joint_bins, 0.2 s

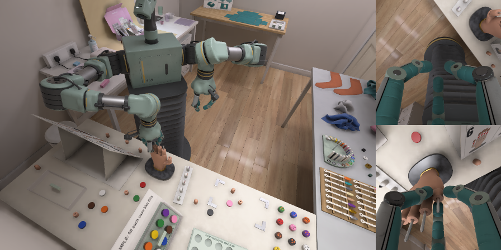R joints 107 31 -104 110 -108 98 64, 456 -120 172, 1 -2 -100, -95 30 -1, 21, tips 0 -19 146, 16 9 146, -16 9 146. L joints 111 29 -81 105 -113 130 -23, 425 109 322, 0 0 -100, 55 -83 0, 23, tips 0 20 146, 17 -10 146, -17 -10 146. Torso joints 315. Base. Camera 956 -174 844, -62 27 -73, 35 94 6

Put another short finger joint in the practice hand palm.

133 128 128 127 132 129 126 40 128 128 128 129 128 128 128 129 128 128 128 128 128 128 128 128 41 128 128 128 128 128 128 128 128 128 128 128 128 128
